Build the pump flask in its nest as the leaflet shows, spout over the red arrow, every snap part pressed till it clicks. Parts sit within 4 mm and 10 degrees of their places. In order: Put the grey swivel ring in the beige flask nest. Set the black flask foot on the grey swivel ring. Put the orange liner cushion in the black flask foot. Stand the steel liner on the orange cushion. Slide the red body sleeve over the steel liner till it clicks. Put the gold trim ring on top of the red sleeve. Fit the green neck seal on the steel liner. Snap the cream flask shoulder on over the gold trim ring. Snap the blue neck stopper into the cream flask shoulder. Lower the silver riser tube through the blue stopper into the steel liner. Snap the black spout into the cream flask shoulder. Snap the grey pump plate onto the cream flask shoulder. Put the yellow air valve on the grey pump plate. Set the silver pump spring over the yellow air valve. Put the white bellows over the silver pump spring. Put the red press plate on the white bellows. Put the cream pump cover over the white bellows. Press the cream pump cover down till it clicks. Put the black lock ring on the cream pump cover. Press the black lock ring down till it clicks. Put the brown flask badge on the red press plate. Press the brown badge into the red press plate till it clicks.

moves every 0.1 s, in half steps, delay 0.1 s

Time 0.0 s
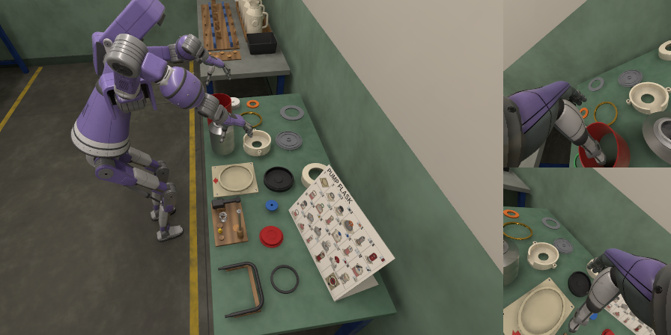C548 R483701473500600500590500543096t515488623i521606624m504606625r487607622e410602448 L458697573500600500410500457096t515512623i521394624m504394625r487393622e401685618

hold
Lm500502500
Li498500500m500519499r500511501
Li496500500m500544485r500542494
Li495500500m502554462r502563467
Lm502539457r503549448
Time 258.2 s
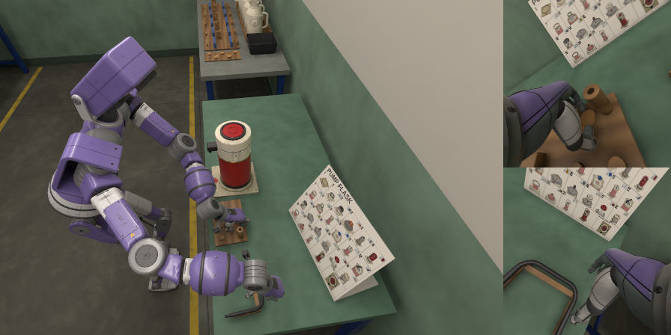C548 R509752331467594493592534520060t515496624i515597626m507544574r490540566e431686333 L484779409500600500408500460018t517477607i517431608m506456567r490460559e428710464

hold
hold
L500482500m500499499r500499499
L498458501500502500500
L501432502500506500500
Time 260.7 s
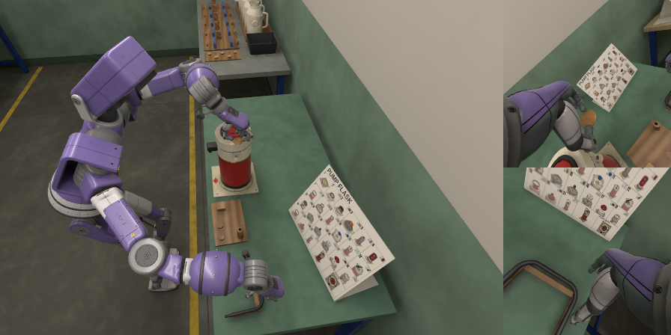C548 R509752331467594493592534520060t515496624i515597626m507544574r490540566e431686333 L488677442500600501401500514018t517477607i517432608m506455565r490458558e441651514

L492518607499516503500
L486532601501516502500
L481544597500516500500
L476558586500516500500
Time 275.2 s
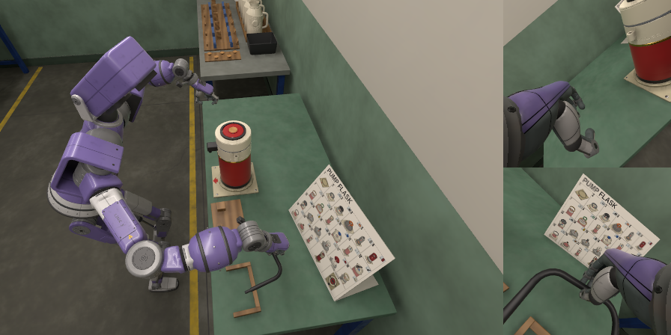C548 R520735367499600500591501540009t515536624i524559626m506560625r489543555e430686333 L443723557501600500400501504028t517483606i516424608m506456574r490460566e347691556

R526420567511490476500
R521420567511492476500
R518418569513492475500e510490505
R513420572513494475500e510490505
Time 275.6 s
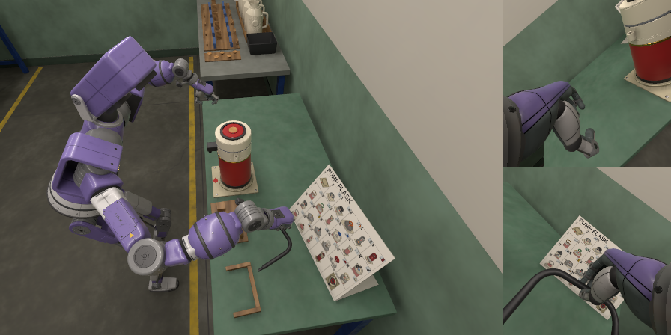C548 R525720380514599507588484545009t515536624i524559626m506560625r489543555e431685334 L443723557501600500400501504028t517483606i516424608m506456574r490460566e347691556

R510422572514496477500
R505422575514496477500
R501424573512496478500
R496426576514498477500
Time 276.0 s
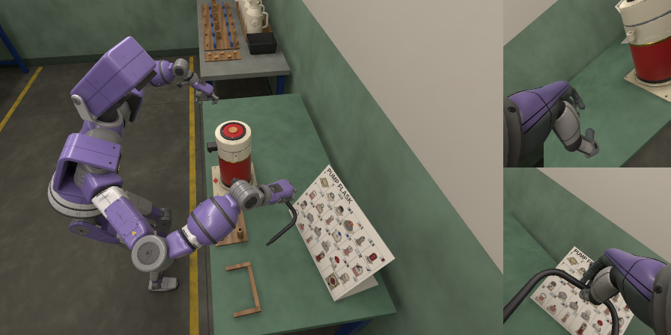C548 R528702397531593518581464546009t515536624i524559626m506560625r489543555e434684336 L443723557501600500400501504028t517483606i516424608m506456574r490460566e347691556

R491426579513500475500
R485426581513502475500
R480430581514502477500
R476432582514504477500
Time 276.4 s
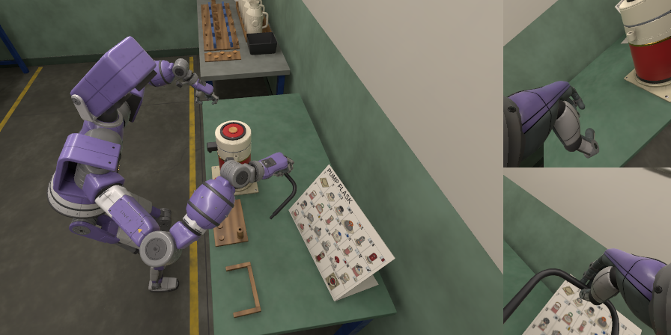C548 R527685414547584526573446542008t515536624i524559626m506560625r489543555e438686341 L443723557501600500400501504028t517483606i516424608m506456574r490460566e347691556

R472434582513506475500
R464434582513506475500
R460440582511506476500e529518557
R454444581511508476500e530518566
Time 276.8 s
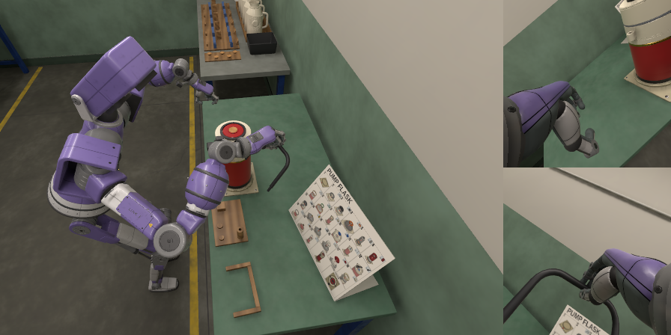C548 R521670432562572532564430533008t515536624i524559626m506560625r489543555e444690351 L443723557501600500400501504028t517483606i516424608m506456574r490460566e347691556

R450448582511510476500e529522576
R444452583510512475500e527524587
R438456582510512475500e524520594
R434462580510514475500e517518598
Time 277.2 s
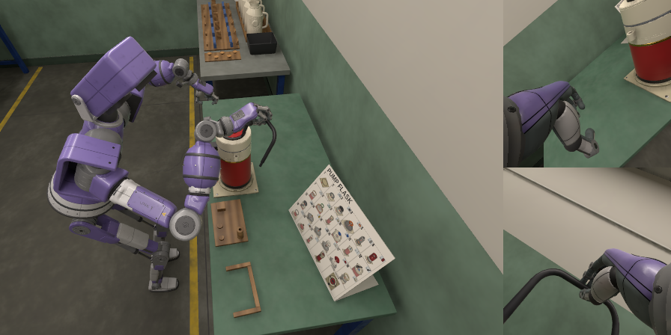C548 R510658450576556533552417522008t515536624i524559626m506560625r489543555e450695367 L443723557501600500400501504028t517483606i516424608m506456574r490460566e347691556

R428468581509516473500e512516604
R423478577507516474500e502514603
R418492576507518474500e494516603
R421516569506520472500e483524589
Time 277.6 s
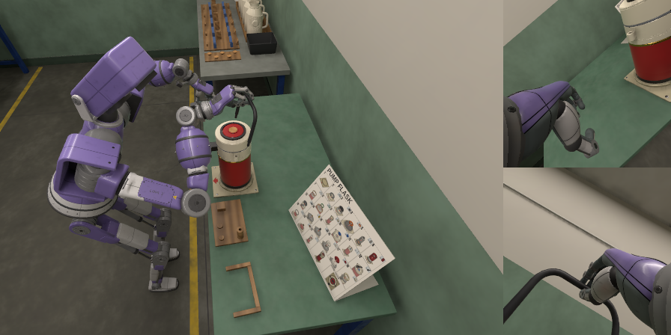C548 R494650467588539527537408511008t515536624i524559626m506560625r489543555e452698389 L443723557501600500400501504028t517483606i516424608m506456574r490460566e347691556

R427538561504520473500e475532573
R451552538503514482500e474532540
R477552517501508490500e479528508
R493534504501504494500e489516498
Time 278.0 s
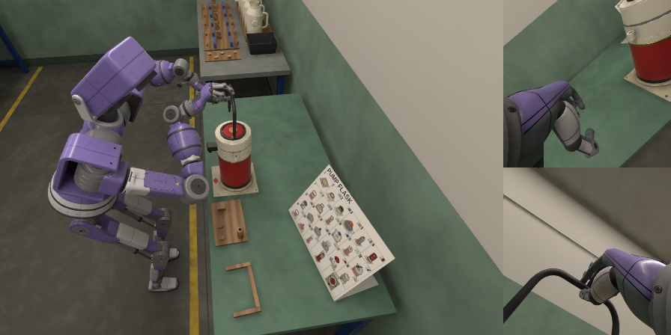C548 R479656479596521516521402503008t515536624i524559626m506560625r489543555e447704405 L443723557501600500400501504028t517483606i516424608m506456574r490460566e347691556

hold
hold
R502500499498500501500
R502500499
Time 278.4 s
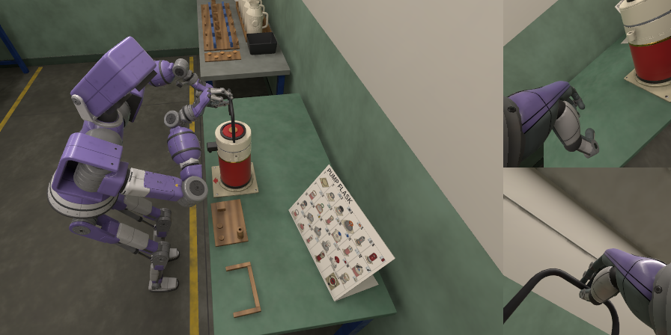C548 R478660479597518515518402502008t515536624i524559626m506560625r489543555e446706404 L443723557501600500400501504028t517483606i516424608m506456574r490460566e347691556

hold
hold
R503508501500498500500
R503518501499496498500
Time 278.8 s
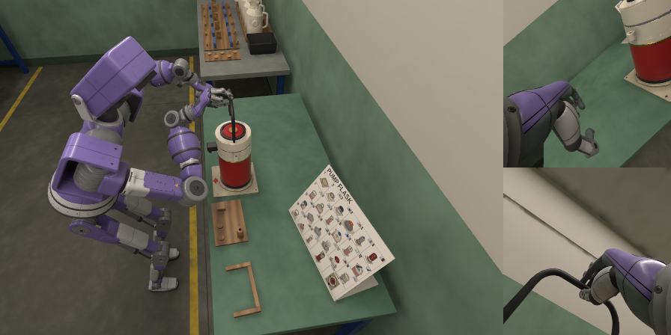C548 R479660479597519515519402502008t515536624i524559626m506560625r489543555e446706404 L443723557501600500400501504028t517483606i516424608m506456574r490460566e347691556

R503530501
R503538501500498500500
R502550499
R500560500e487520482
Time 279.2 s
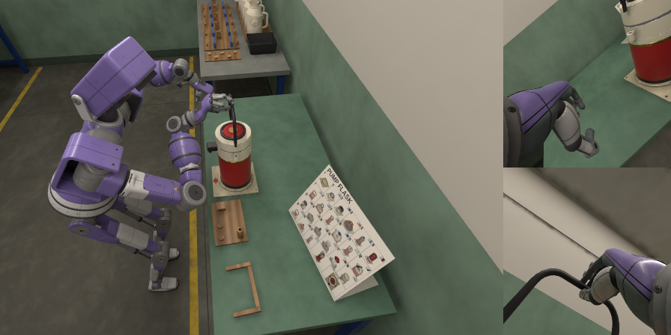C548 R479668479597518517518402503008t515536624i524559626m506560625r489543555e444709401 L443723557501600500400501504028t517483606i516424608m506456574r490460566e347691556

R500556500e489516486
R500544500e491514489
R500524500
hold
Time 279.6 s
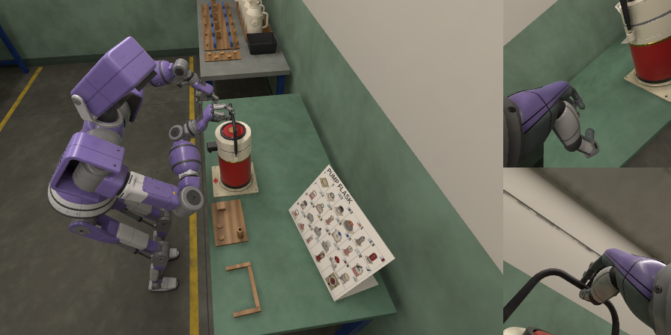C548 R479679479597518517518402503008t515536624i524559626m506560625r489543555e442713398 L443723557501600500400501504028t517483606i516424608m506456574r490460566e347691556

R500500500
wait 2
R500502500
R500506500502500499500
R500510500
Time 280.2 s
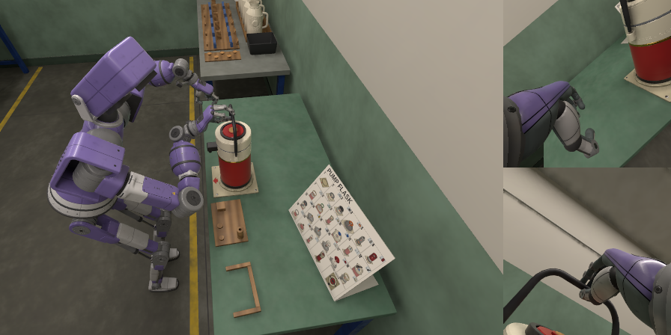C548 R479679479597518517518402503008t515536624i524559626m506560625r489543555e441714398 L443723557501600500400501504028t517483606i516424608m506456574r490460566e347691556

R500512500
R500512500
R500512500
R500510500
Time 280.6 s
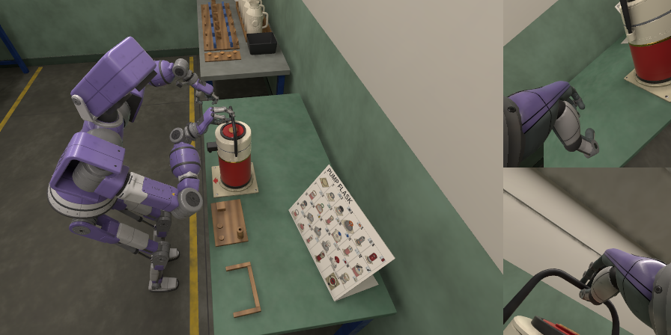C548 R479682479597518517518402502008t515536624i524559626m506560625r489543555e441715397 L443723557501600500400501504028t517483606i516424608m506456574r490460566e347691556

R500510500
R500512500
R500512500t501515495i498489496
R500510500
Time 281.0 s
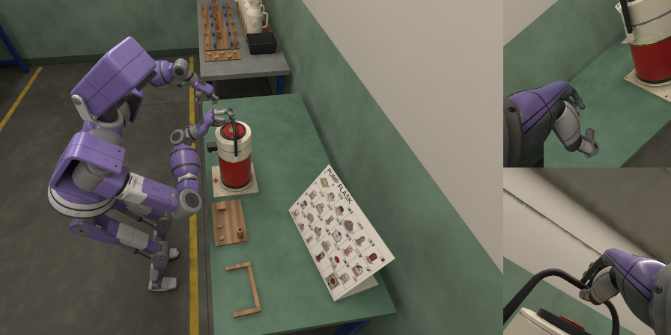C548 R479684479597518517518402502008t515536624i524559626m506560625r489543555e440716397 L443723557501600500400501504028t517483606i516424608m506456574r490460566e347691556

R500512500
R502512499
R503510501
R501500502
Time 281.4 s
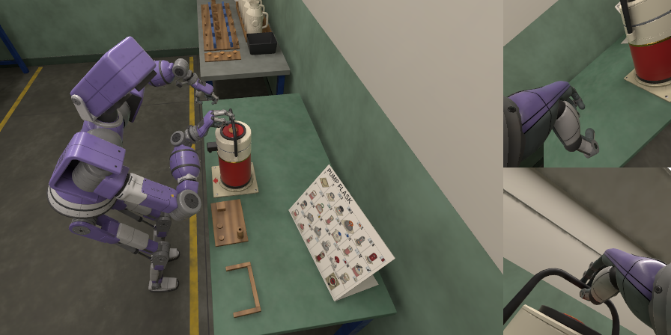C548 R479685479597517517517401502008t515537624i524561626m506561626r489543555e439716396 L443723557501600500400501504028t517483606i516424608m506456574r490460566e347691556

Ri498486495m500488495
R503500501500500500500
hold
R500502500
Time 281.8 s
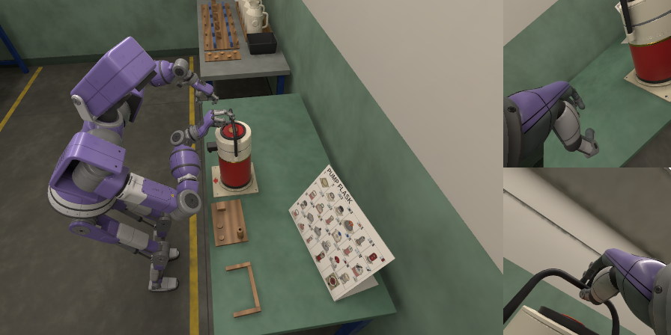C548 R479684479597517517517401502008t515536624i524559626m507560625r489543555e439716397 L443723557501600500400501504028t517483606i516424608m506456574r490460566e347691556

hold
R501502502t501509497i498493497m499494497
R501502502498500501500t500502500i500499500m500499500
Rt500499500i500501500m500501500
R503500501t500498500i500501500m500501500
Rt500498500i500501500m500501500
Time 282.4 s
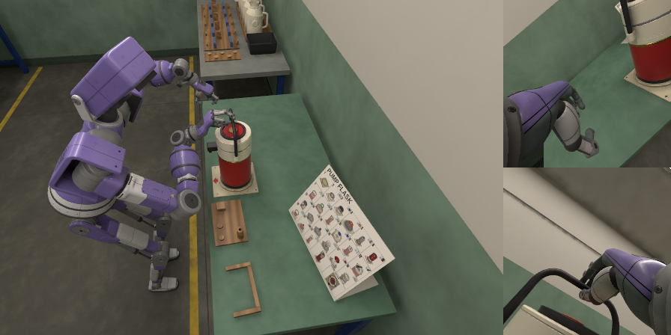C548 R479685479597518517517402503012t515534624i524561626m507562626r489543555e439716397 L443723557501600500400501504028t517483606i516424608m506456574r490460566e347691556

Rt500497500i500502500m500502500
R500500500t500493500i500507500m500507500r500499503
Rt500491500i500508499m500508499r500499505
Rm500505500r501499505
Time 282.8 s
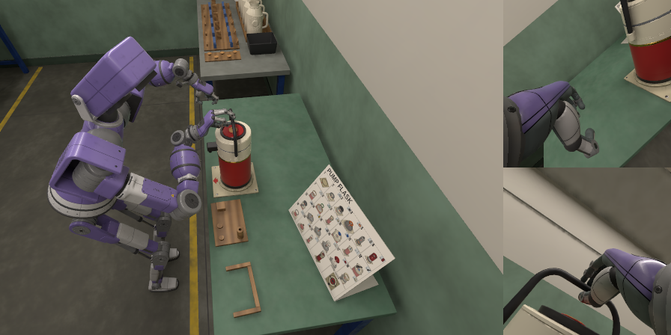C548 R479685479597518517517402503022t515529624i524566626m507566626r489542557e439716397 L443723557501600500400501504028t517483606i516424608m506456574r490460566e347691556

Ri500502500m500502500r501499506
Rr500499505
Rr500499504
R493498500
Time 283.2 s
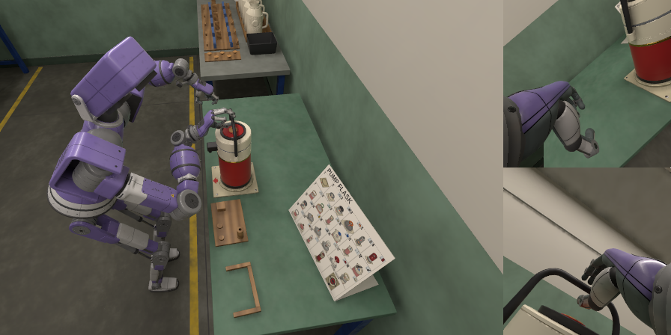C548 R479685479597518517517402503030t515524624i524570626m507570626r490541565e439716397 L443723557501600500400501504028t517483606i516424608m506456574r490460566e347691556

R475496497
R452492492r500500501
R434488490e486514509
R424486489e485514514
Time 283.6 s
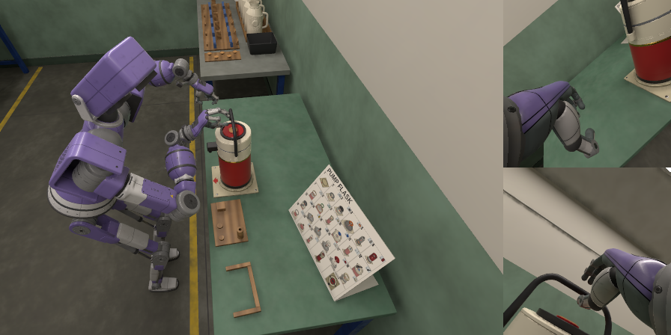C548 R472683478597518517518402503030t515524624i524569626m507570626r490540566e438718397 L443723557501600500400501504028t517483606i516424608m506456574r490460566e347691556

R419486488e480516517
R423486487e478516521
R437488490e481512519
R458492494
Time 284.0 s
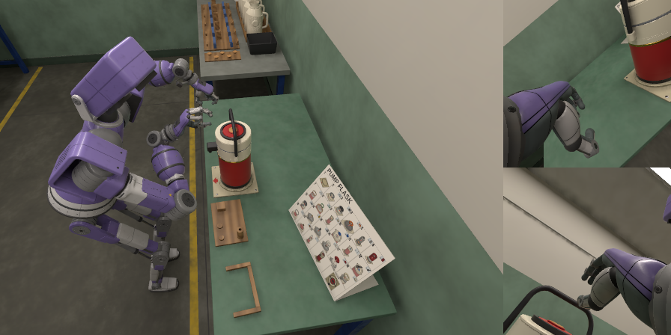C548 R455680475597518517518402503030t515524624i524569626m507570626r490540566e434721400 L443723557501600500400501504028t517483606i516424608m506456574r490460566e347691556

R482496497
hold
hold
hold
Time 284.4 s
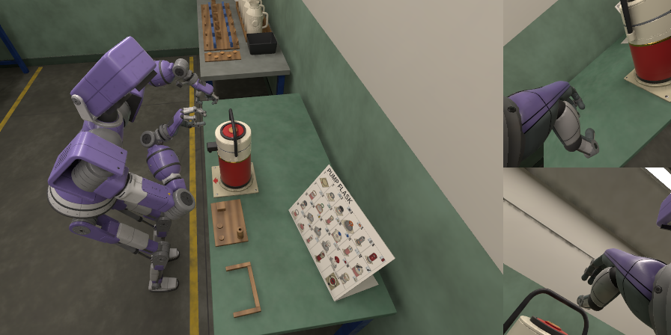C548 R451679474597518517518402503030t515524624i524569626m507570626r490540566e432722402 L443723557501600500400501504028t517483606i516424608m506456574r490460566e347691556

hold
hold
hold
hold
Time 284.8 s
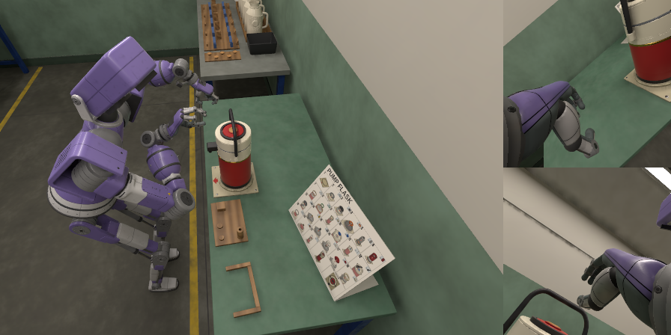C548 R451679474597518517517402503030t515524624i524569626m507570626r490540566e432722402 L443723557501600500400501504028t517483606i516424608m506456574r490460566e347691556

hold
hold
hold
hold
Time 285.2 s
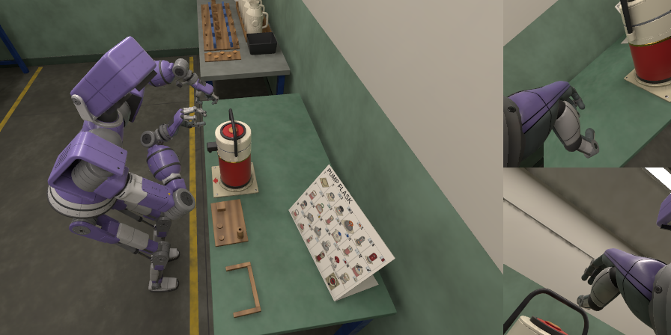C548 R451679474597518517517402503030t515524624i524569626m507570626r490540566e432722402 L443723557501600500400501504028t517483606i516424608m506456574r490460566e347691556

done
